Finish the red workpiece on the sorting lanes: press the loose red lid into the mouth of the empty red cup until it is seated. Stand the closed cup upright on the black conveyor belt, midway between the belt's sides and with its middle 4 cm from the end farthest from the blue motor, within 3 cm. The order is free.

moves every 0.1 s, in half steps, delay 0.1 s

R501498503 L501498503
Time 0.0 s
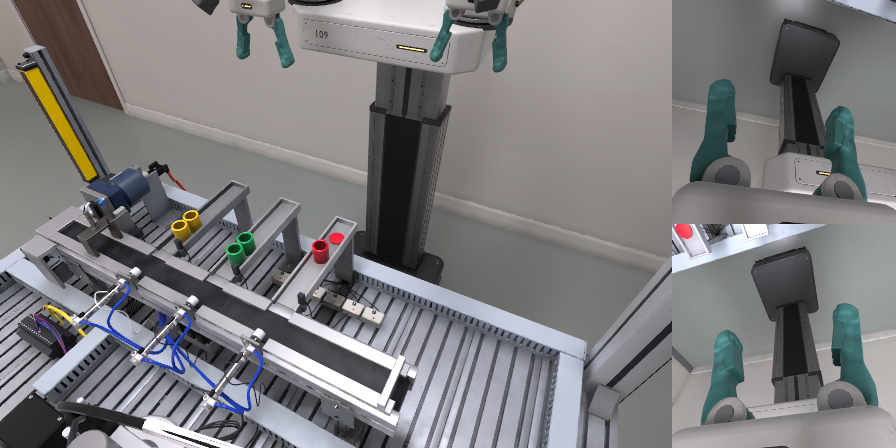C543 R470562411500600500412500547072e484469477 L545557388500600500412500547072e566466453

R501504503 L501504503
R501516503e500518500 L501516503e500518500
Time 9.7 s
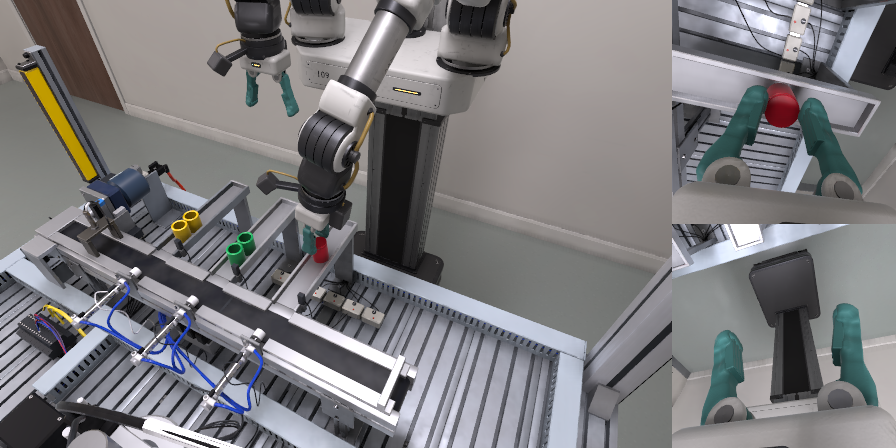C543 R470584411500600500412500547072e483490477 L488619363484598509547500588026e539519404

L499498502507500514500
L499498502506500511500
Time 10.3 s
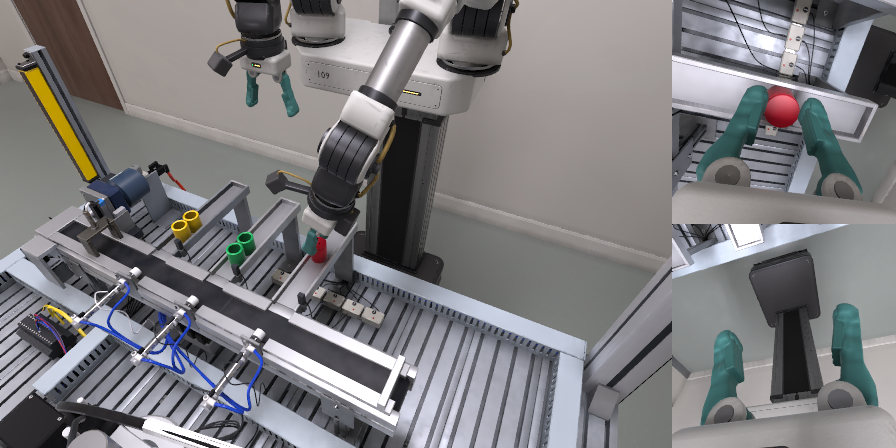C543 R470584411500600500412500547072e483490477 L488619363472595516547499588026e543520401

L501514503
L501518503
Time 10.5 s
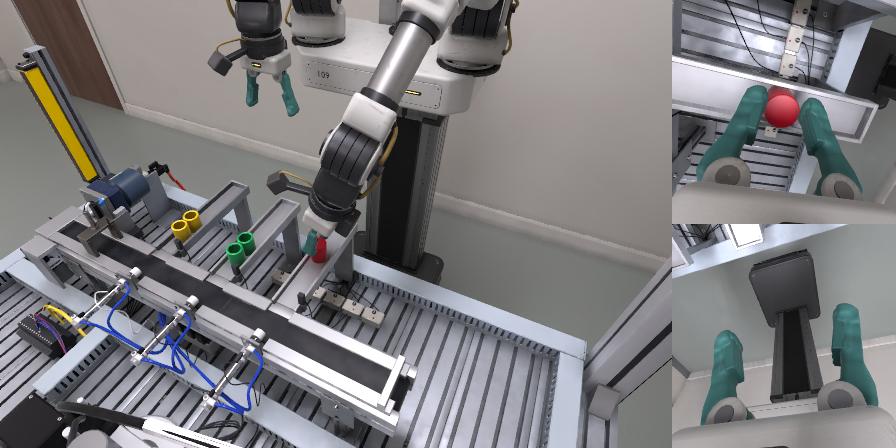C543 R470584412500600500412500547072e483490477 L488619363471594516547500588026e544520400

hold
hold
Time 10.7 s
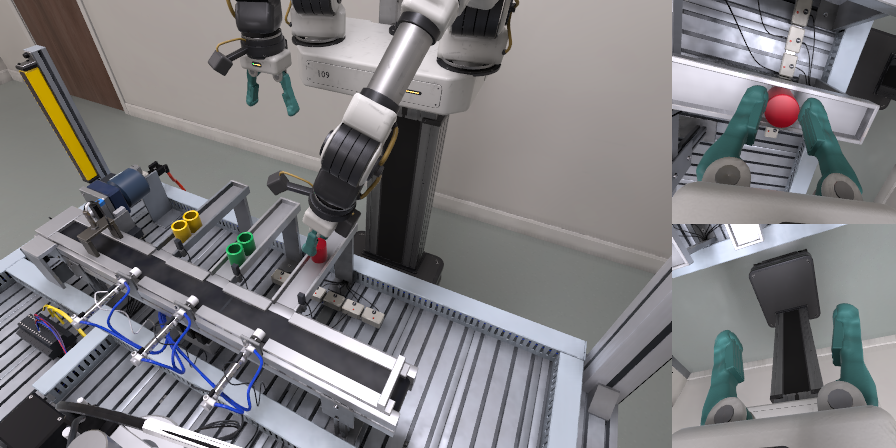C543 R470583412500600500412500547072e483490477 L488619363471594516547500588026e544521400

hold
L501510503
L501502503
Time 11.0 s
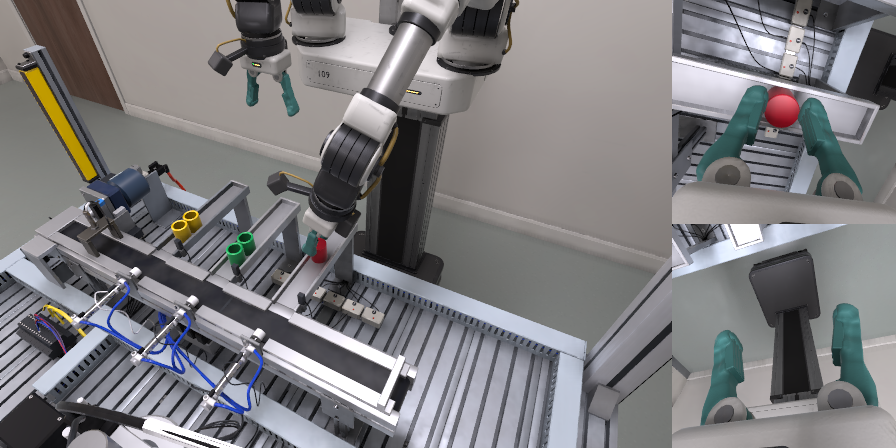C543 R470584412500600500412500547072e483490477 L488619363471594516547500588025e544521400

L501484503
L501462503
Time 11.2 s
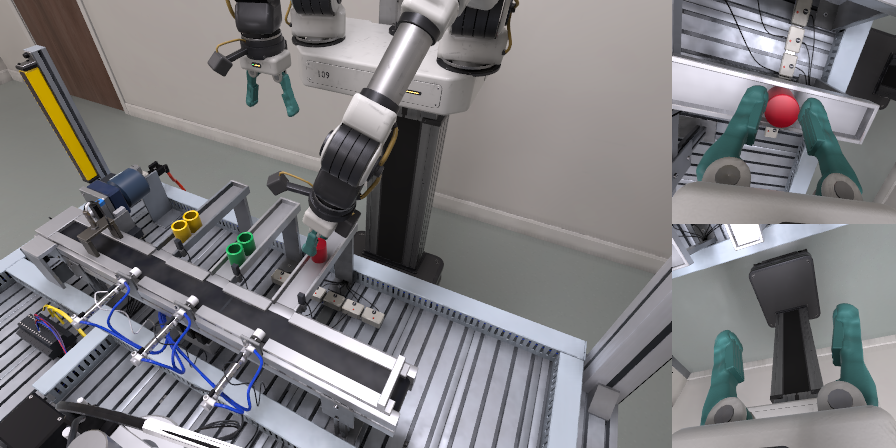C543 R470584411500600500412500547072e483490477 L488619363471594516547500588026e544521400

L500456504
L502474505
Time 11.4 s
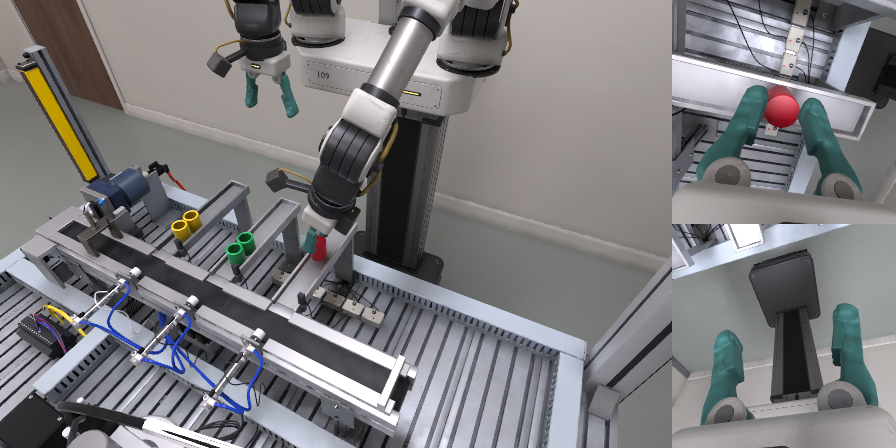C543 R469584411500600500412500547072e483490477 L488616362471595516547499588026e544519402

hold
hold
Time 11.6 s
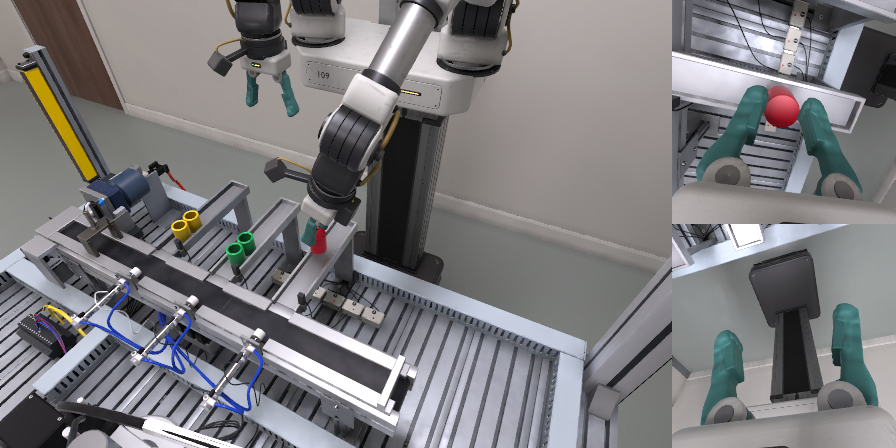C543 R470584411500600500412500547072e484490477 L488613363472595516547500588026e545517403

hold
hold
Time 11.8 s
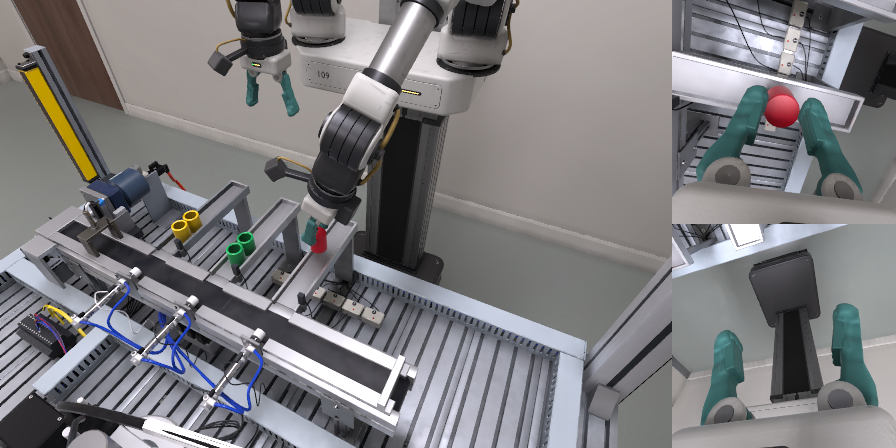C543 R470584411500600500412500547072e483490477 L488613363472595516547499588026e545517402

hold
hold
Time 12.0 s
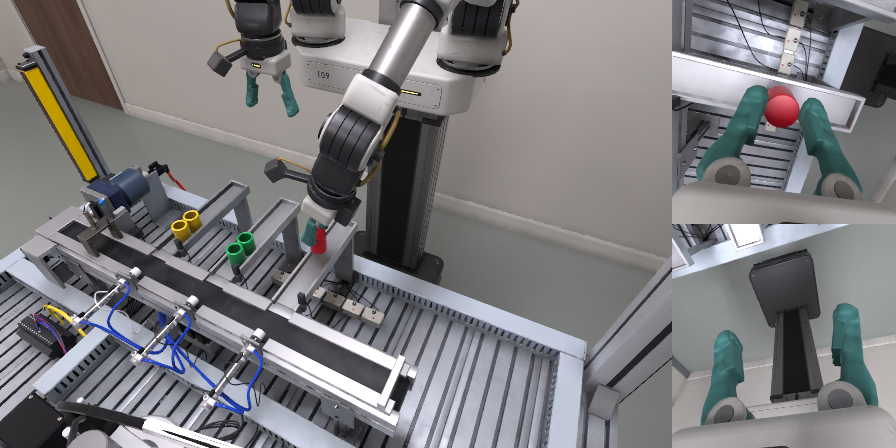C543 R470584411500600500412500547072e483490477 L488613363472595516547499588026e545517402

L502494490500484500500
L506490474500468500500
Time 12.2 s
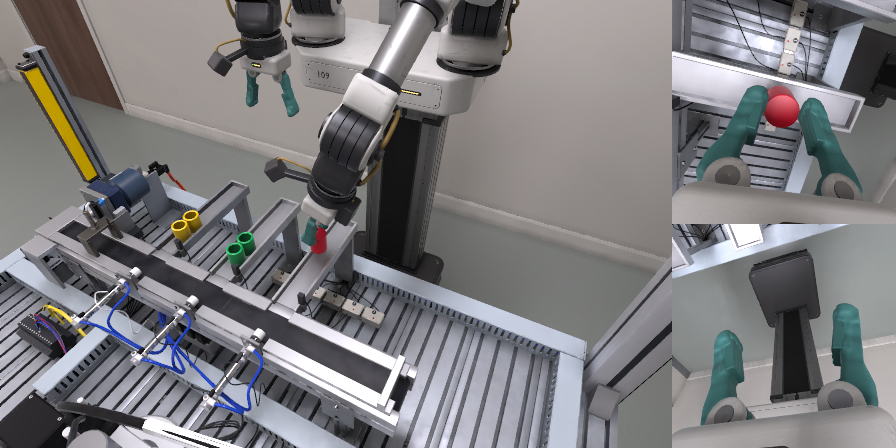C543 R470584411500600500412500547072e484490477 L488613363472595516547499588026e545517402

L510488461500460500500
L514488452498462499500
